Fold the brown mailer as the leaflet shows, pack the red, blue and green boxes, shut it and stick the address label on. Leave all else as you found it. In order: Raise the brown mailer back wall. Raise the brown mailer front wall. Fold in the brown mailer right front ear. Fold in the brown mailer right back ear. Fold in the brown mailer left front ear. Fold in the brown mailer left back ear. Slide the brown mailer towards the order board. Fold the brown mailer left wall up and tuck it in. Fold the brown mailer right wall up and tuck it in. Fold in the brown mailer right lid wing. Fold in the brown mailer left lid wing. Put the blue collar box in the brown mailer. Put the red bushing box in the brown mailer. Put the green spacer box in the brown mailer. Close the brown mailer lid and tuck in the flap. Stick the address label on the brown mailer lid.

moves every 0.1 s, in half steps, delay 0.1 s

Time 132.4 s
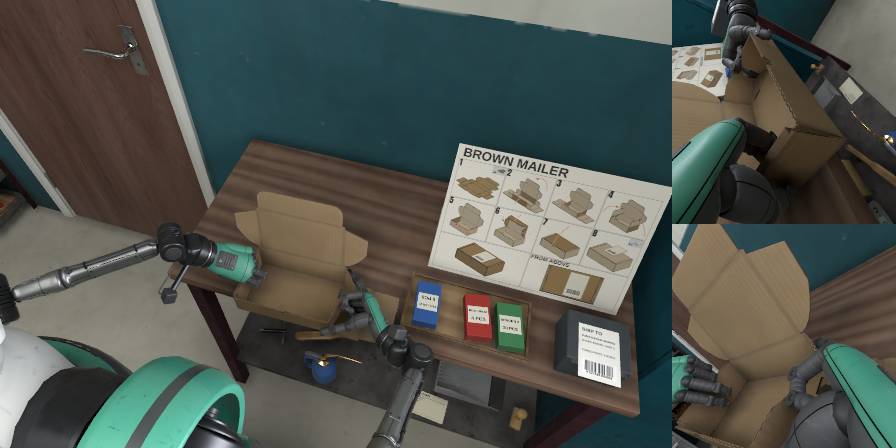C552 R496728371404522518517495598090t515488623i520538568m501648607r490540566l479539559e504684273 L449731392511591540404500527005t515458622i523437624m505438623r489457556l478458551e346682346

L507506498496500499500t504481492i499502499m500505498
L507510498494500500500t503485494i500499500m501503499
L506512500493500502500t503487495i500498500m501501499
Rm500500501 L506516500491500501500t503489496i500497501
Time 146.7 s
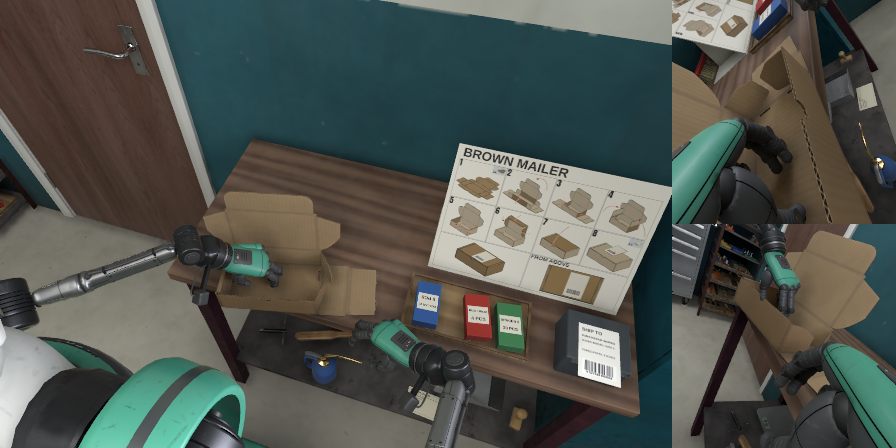C552 R515733347457589514443461572046t515516624i524577626m506577625r490540566l479539559e516673257 L455733390502598518401504489040t515480624i523422625m506427625r490459560l478459554e354684346

Lr500500502
hold
R498498518494504504500t500503500i500498499m500499500 Lt501497500m500501500
R493490544483510511500t501507499i499496499m500497499r500501498l500500498 Lt501496500i500505500r500500499
R490484564475516517500t500502500i500499500m500499500r499500500l500499500 Lr500500498l501499499
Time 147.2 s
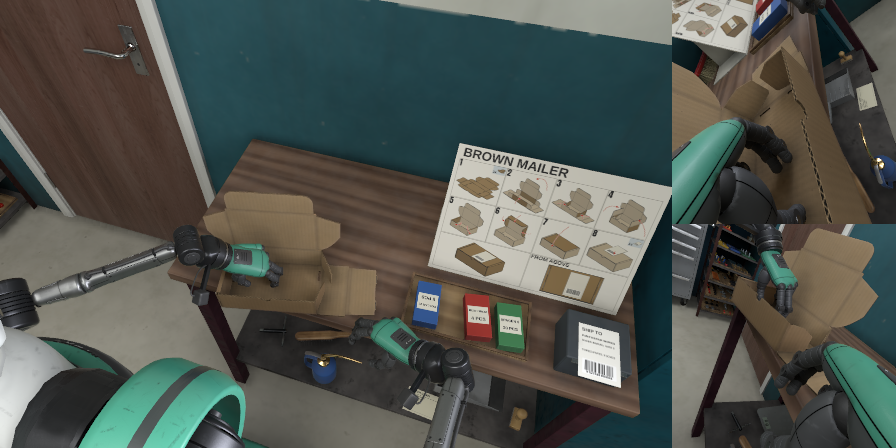C552 R514733349455589513445461574043t515518624i524575625m506577625r490540566l479539559e516673258 L455733390502598518401504489041t514480623i523422625m507426625r490459562l478460555e354684346

R487484572472520520500t500499500i500501500r500500501l500500501
R487484572472522520500t500497501 Lt501497500
R486484569472522520500i500501500 Li500504500
R488486568472520520500 Lt501498500m500499500
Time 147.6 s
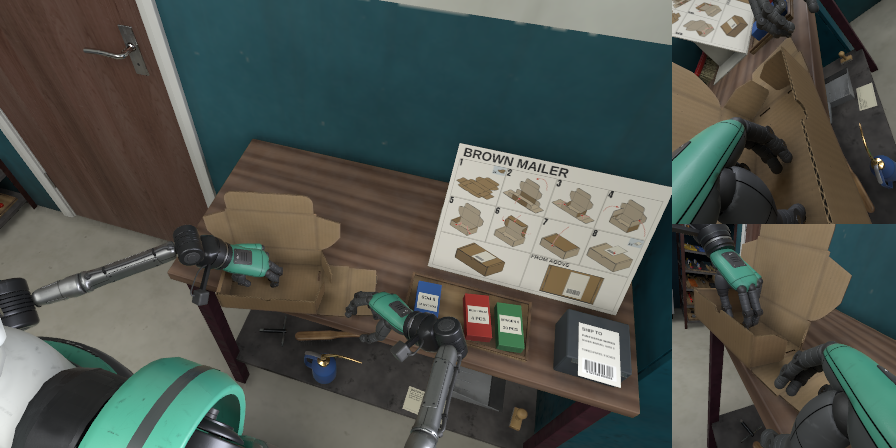C552 R511729363444583503460470587043t515518624i524575625m506576625r490540566l479539560e517674269 L455733390502598518401504489040t514480624i523422625m506427625r490459560l479459554e354684346

R486488569472520520500 Lr500500501l500501501
R486488569472520518500 Lt501499500
R486488567472520518500 Lr500500501
R489494566474522520500 Lt501497500
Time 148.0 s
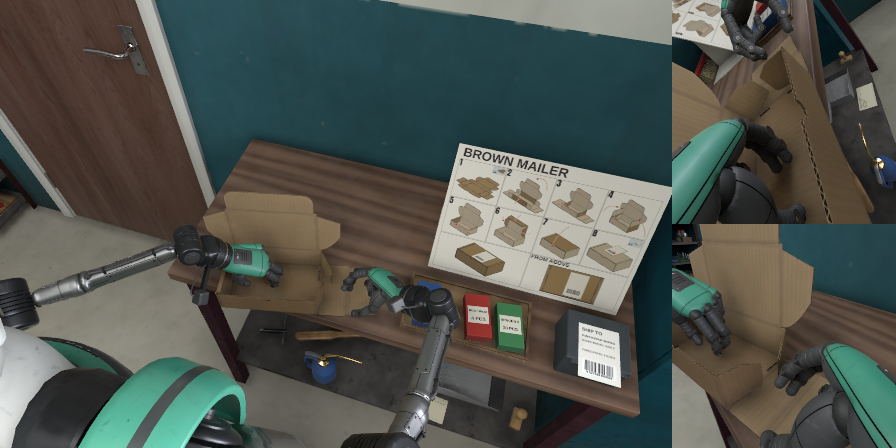C552 R508726376433574496476484596043t515518624i524576625m506576625r490540566l479539560e516674282 L455733390502598518401504489041t514480623i523422625m507426625r490459561l478460555e354684346

R494502564480526520500 Lt501496500i500505500m500501500
R497514561486530521500 Lr500500499l501499499
R500520559490532522500 Lr500500498
R497522556492530523500
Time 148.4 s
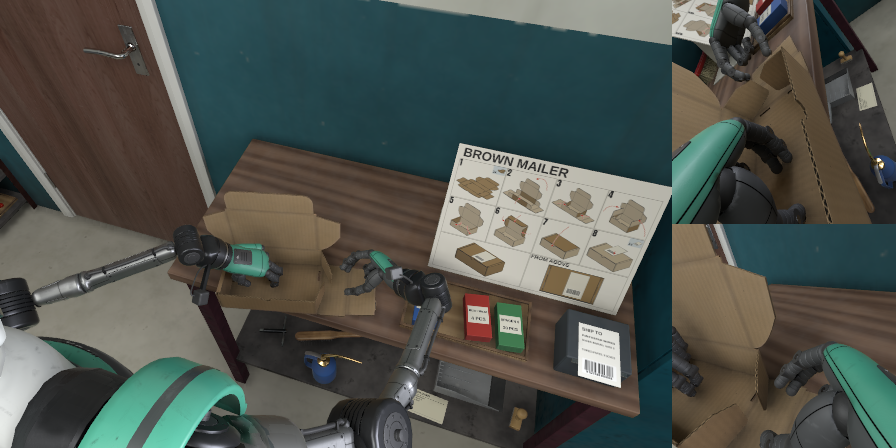C552 R506726388422562500496495600043t515518624i524576625m506576625r490540566l479539560e512674293 L455733390502598518401504489040t514480623i523422625m507427625r490459561l479460555e354684346

R489520554494528523500 Lt501497500i500504500
R474518542496520522500 Lt501498500
R459512526498512518500 Lm500499500r500500501l500500501
R453506513500504513500 L490524503501496498500t501499500
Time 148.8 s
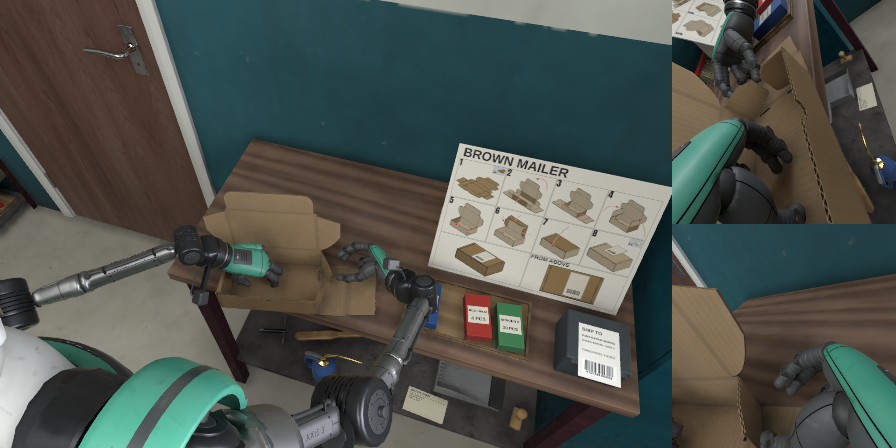C552 R502729398413549511513500599043t515518624i524576625m506576625r490540566l479539560e506675302 L455733390502598518401504489040t514480624i523422625m506427625r490459560l479459554e354684346

R451504506e490518480 L488518504502490488500r500500502l500501501
R452502504501500503500e494516476 L487514506504484478500t501498501
R452502504e494516476 L487510506505482474500t501504502i500499500m500498501r500502504l501502503
R462500499 L490512505504484478500
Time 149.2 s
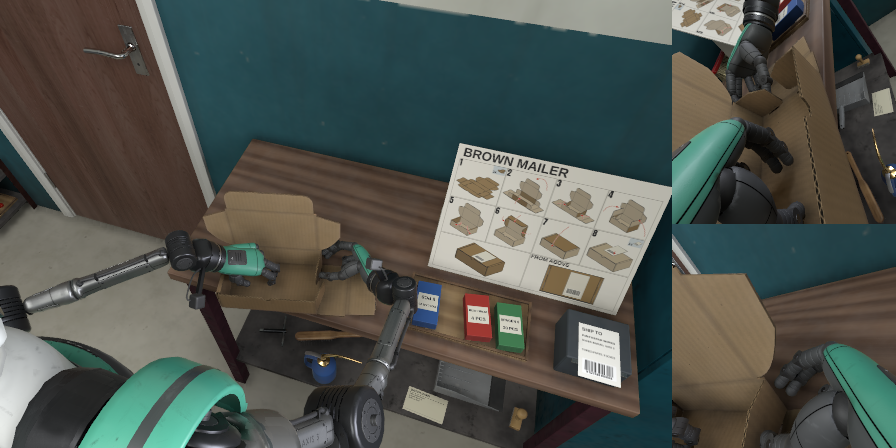C552 R492729399412545512513500599043t515518624i524576625m506576625r490540566l479539560e503678299 L454733390510597520403514482037t515478623i523425625m507426625r490459562l478460556e351685342

R480500491 L493514502502492488500t500507501r500501503
R497502480499504502500 Lt500508501l500500501
R502502475499508504500 L497516501t501509502r500499501
R504504472501512504500 Lt501509502l500499501
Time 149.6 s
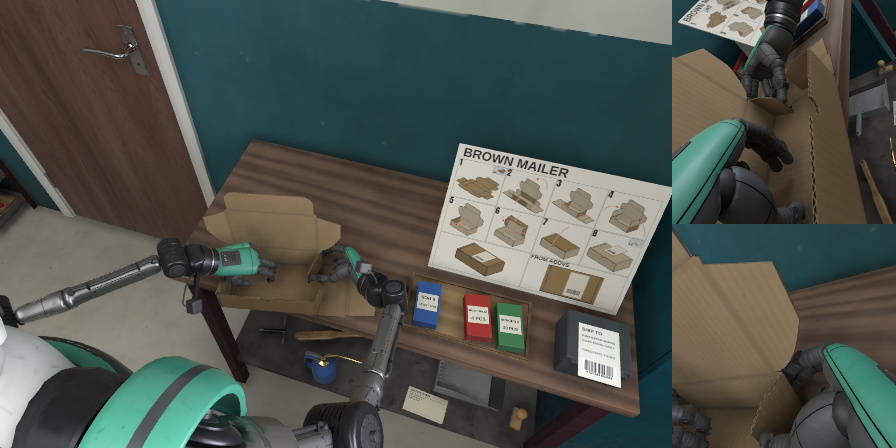C552 R489729397412545514515500599045t515518624i524577625m506578625r490540566l479539560e503681293 L454732391516596522405521477039t515478624i523424625m507424626r490461565l479462558e348687338

R504502472501514503500m500498500 Lt500509502
R502502471500514500500i500497500m500497500 Lt499510501
R499502472500514500500t500501500
R499502474499514502500m500496500 Lt498510501
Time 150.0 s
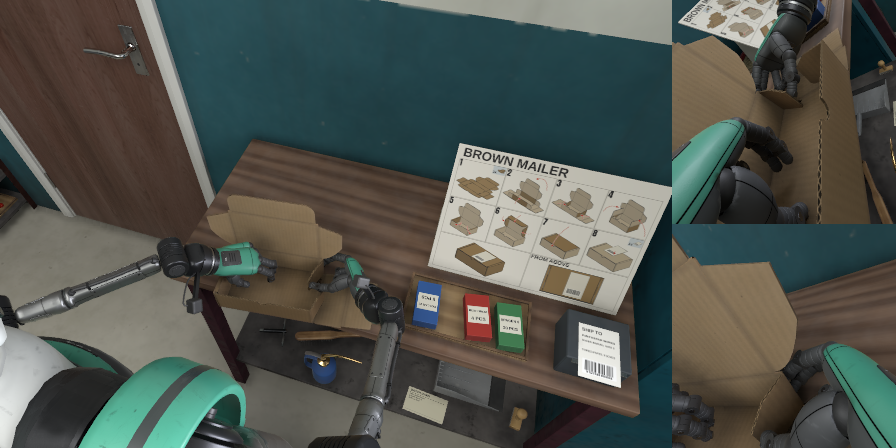C552 R489729391413544522525500597045t515517625i524577626m506578626r490540566l479539560e503683283 L454732391516596522405521477041t517480625i523424625m507424626r490460566l479461559e348687338

R499502474499514502500i499496500 Lt497510501
R499502478500510500500m500496499 L495522502499506502500t496509500
R498502489 L497526501499516510500t496509500
Ri500496499 L498530499498524516500t495509500
